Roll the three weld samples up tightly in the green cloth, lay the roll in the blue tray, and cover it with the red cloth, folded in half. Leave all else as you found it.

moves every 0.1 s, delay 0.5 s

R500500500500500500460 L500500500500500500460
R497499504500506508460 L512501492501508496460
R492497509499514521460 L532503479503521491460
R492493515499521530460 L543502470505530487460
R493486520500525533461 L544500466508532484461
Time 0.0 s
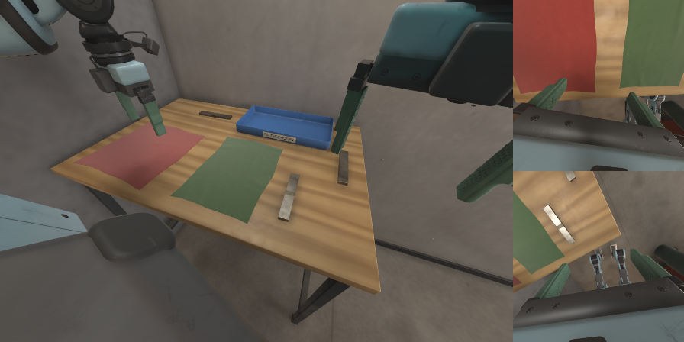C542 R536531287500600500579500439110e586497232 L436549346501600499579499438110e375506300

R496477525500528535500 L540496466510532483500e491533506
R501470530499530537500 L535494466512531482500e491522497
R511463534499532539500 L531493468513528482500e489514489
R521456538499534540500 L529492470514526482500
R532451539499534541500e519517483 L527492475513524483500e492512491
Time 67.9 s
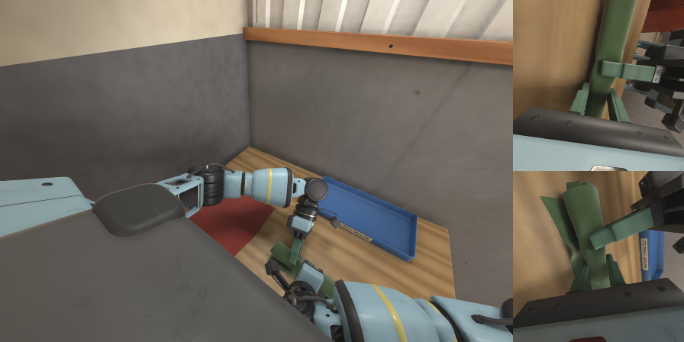C542 R535635295535570562543429556035e589572250 L527634299473569432457429445032e466585332

R496484484 L500501501509500493500
R501483481498500502500 L501502502517500487500
R510488485491499510500 L502504503521500484500
R518494491484497518500 L502506504521499484500
R521497495481496522500e547477461 L503507504521499484500
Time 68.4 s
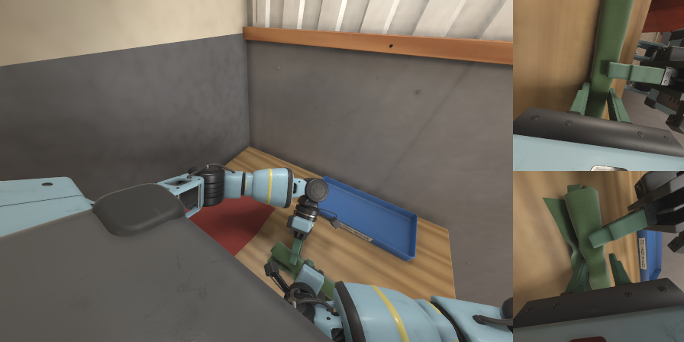C542 R534632292535570562543429556043e588571250 L527634299474569433457429444032e465585332

R520496497479497523500 L503506504522500484500
R516496501479498522500 L502506505522500484500
R514498504479499522500 L501506505521500484500
R511499507478500520500 L501504505521499485500
R508500510476500519500 L502503505522499485500
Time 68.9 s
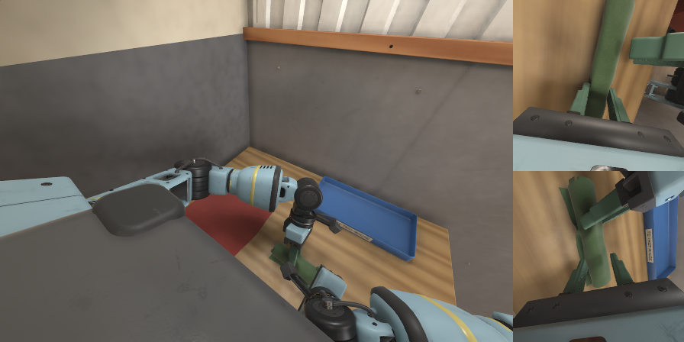C542 R540627285515587547554453570043e604564238 L528635299496592461442466426032e455583337

R502501514475500518500 L502502505522500484500
R498503515475500516500 L502502505522500484500e491508496
R494504516475499514500 L503501505521499485500e494509495
R492505517476498512500 L502500505519499486500
R491505515479497510500 L502500504517500488500
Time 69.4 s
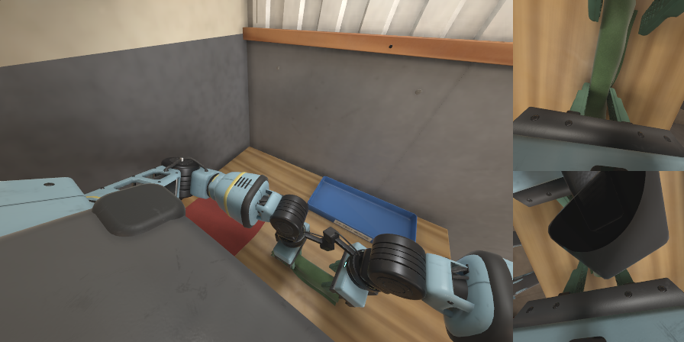C542 R546625288478597509561507579043e613559229 L529636300525597498439514422032e447583337

R491505513482497509500 L502501504515500489500
R491504512484498507500 L502501503513499490500
R491506509486498506500 L501500503511499492500
R490509501492499503500 L501501503506500495500
R490513493
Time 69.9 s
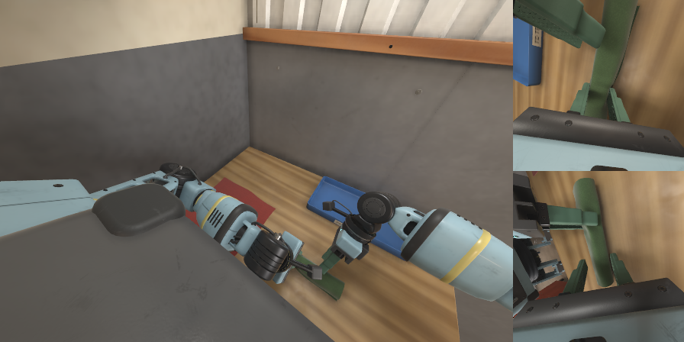C542 R543627296454583467551555566043e598566244 L529635301549582530448555434032e443588334

R491514490500500500500 L501501502
R493513491
R495508495
R498504498500500499460
R498504499500500500460
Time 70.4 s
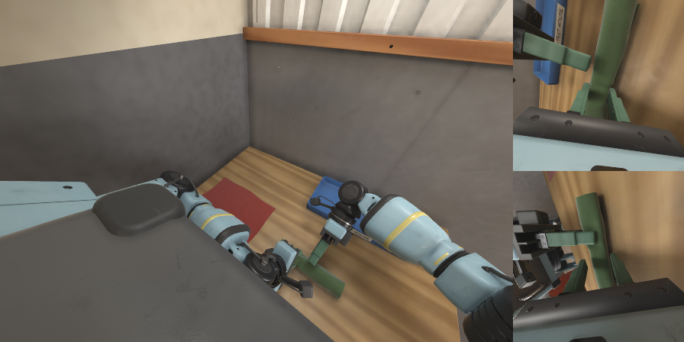C542 R538631298448570451543571556043e584572253 L530635301559570541456570443032e441592332

R498503499500500501461
hold
hold
hold
L501500503501499500510
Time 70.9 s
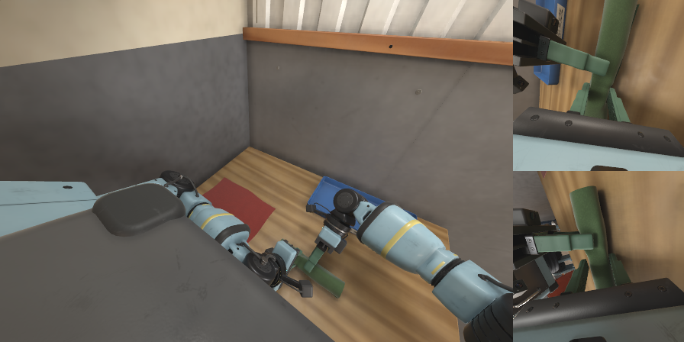C542 R536635296449570451544571556029e584575251 L529635301558570540455569444032e441592332

L501499503501499500507
R499501499 L500500501500499500500
L498499500500499499503
L495493497
R499501499501500499500 L490489493500500500504
R498502498509500493500e516490495 L485486495
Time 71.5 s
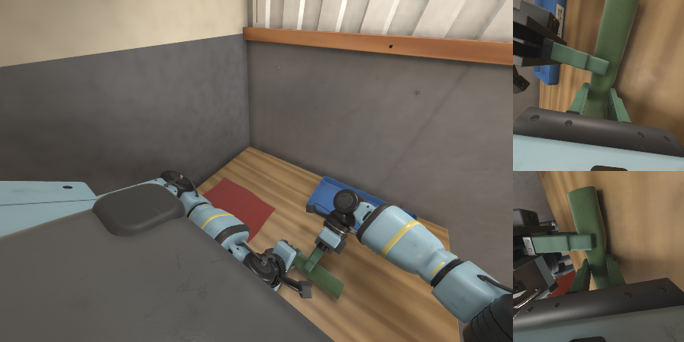C542 R536635296448570451543571556028e584575251 L530634302558570541456570444042e441592332

R498502497517500487500 L482486499499500501500
R497503496520500485500 L481487505496499505500e488485509
R497503496521500485500 L481490509493498509500e489480511
R497504496521499485500 L488494508495499507500e492485508
R497504496519499486500 L495498503498500503500
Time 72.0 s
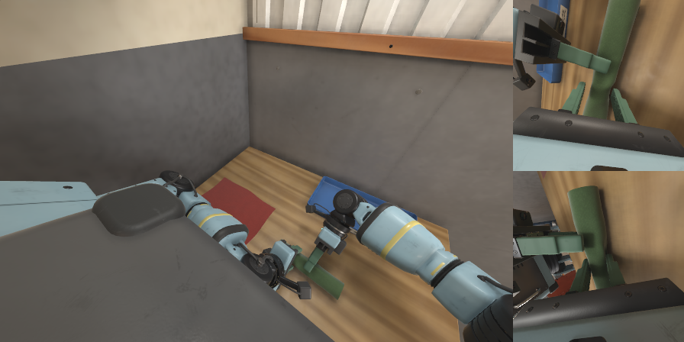C542 R535635296450572452545569557028e587573250 L526631300559570541456570444047e439591332

R498503497512500492500
hold
hold
R501502501500500500500
hold
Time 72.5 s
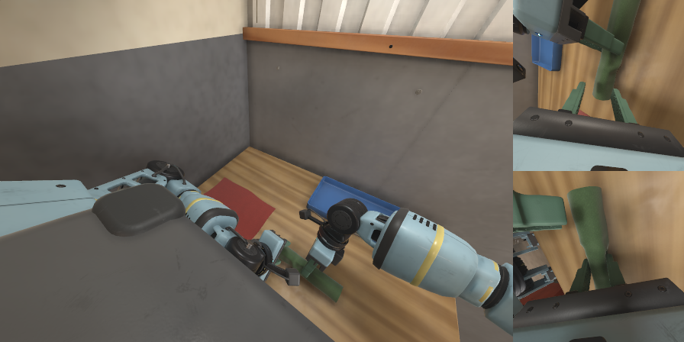C542 R534635294475595484559528576028e597563246 L518626303551578537451562439047e434585336

hold
R501503501509500493500 L505502503490500505500
R501503500517500487525 L508502506480500510500
R501502500513500491500 L500497513477500514500e493484507
R501501501 L490492518477500516500e485490503
R500504501 L484487521478500516500e484488503
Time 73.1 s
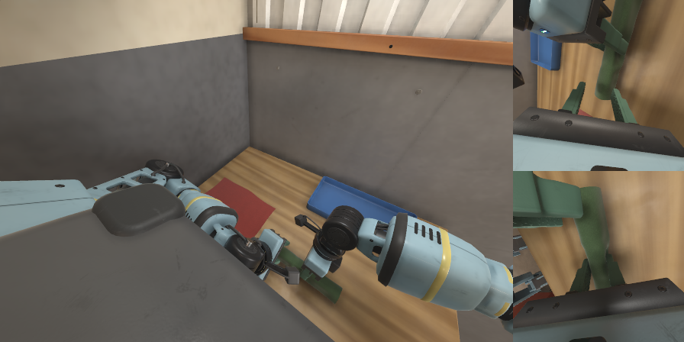C542 R534636293480597491560520578028e598562246 L518626302551578537451562439047e434585336

R499507501 L482483521480500515500
R499506501 L480481523485500512500
R501503500500500499460 L479482525491500510500
R500500499500500499460 L484483522498500509500
R500499499500500500460 L493484517503500508500
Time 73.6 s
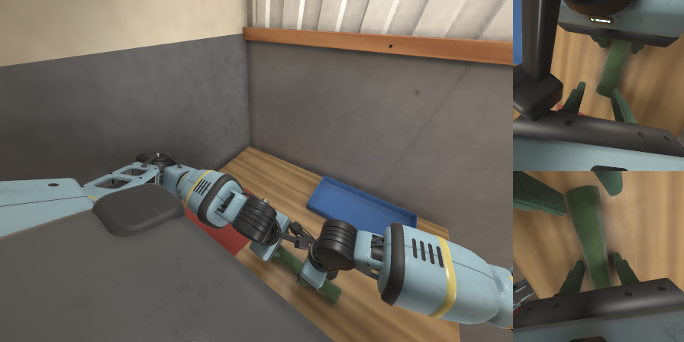C542 R534636293492599507561500579053e598560246 L517624309531595507441525423047e430577339

R501500501500500500462 L498490510504500505500
R501501501
R500501500
hold
hold
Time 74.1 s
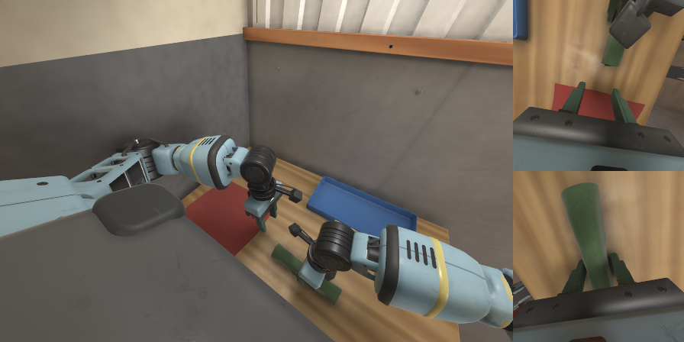C542 R534638293492600506561499579031e598560246 L508614321511599491439500421047e428569342

L501500500
hold
hold
R500486500
R500471501e505481501
R499461502e505475501
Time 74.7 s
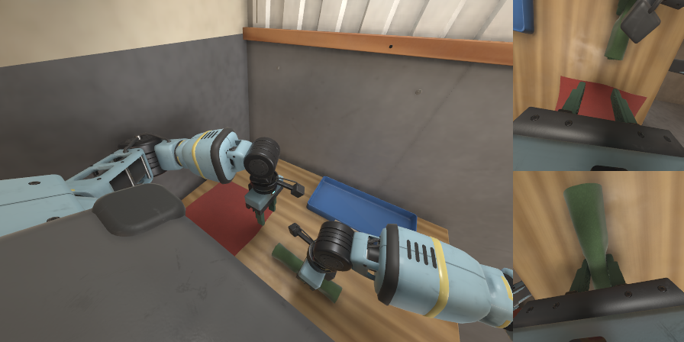C542 R534638293493600507561499579028e598560246 L508613323509599494439500421047e428568342

R499459500e505477499
R499464500e504481499
R500474500e503486499
R500486500e501492499
Re501496499
hold
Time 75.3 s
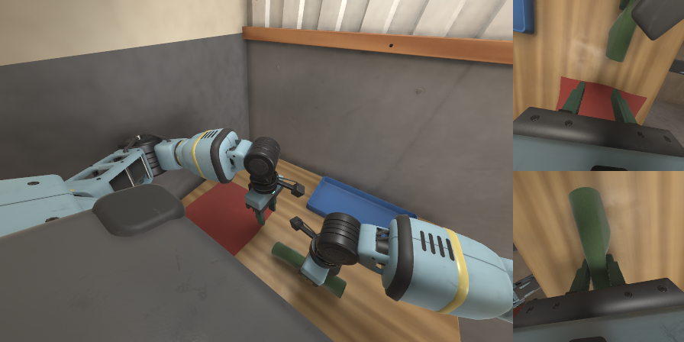C542 R534627293493600506561500579028e599552246 L508612323509599494439500421047e428568342

hold
R500496500
hold
R500496500 L500499500
Re502499501 Le501502502
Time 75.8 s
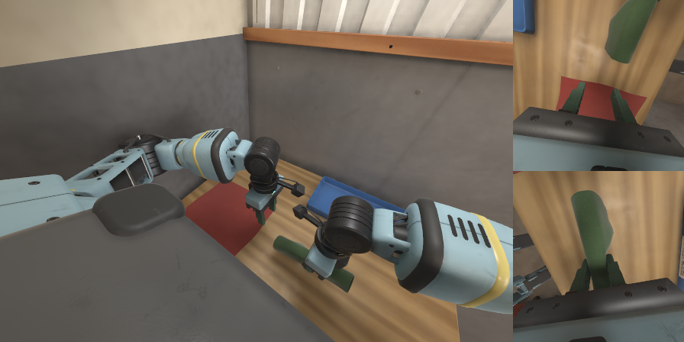C542 R534618293493600506561500579028e600549246 L508613323509599494439500421047e428568342

Re504503502 Le502506504
Re505507502 Le503510505
Re505507502 L500498500e503511506
R500495500e505509503 Le504512506
Re505511503 Le505514507
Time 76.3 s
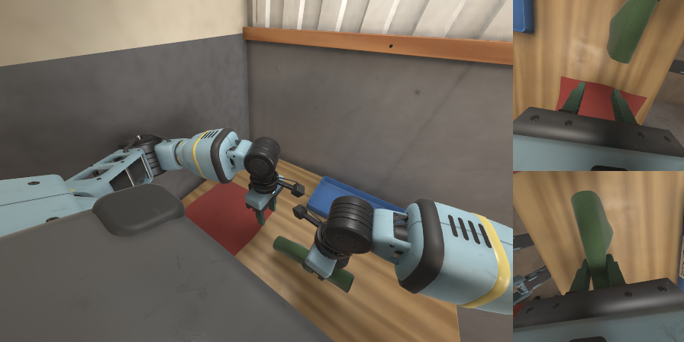C542 R534618293493600506561499579028e600548246 L508612323509599494439500421047e428568342

Re505511503 Le506515507
R499497500e504511503 Le506515506
Re503510502 Le506514506
Re503510502 Le506513505
R500498500e503510501 L500500499e506513505
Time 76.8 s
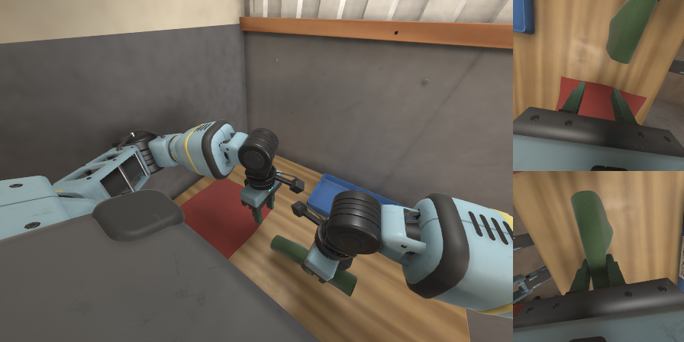C542 R531609289493600506561500579028e600545244 L505603319508599494439500421047e427565341

Re503508501 Le505512504
Re502507501 Le505510504
R500497500e502505500 L500501500e503507503
Re502504500 Le502506502
R500498500
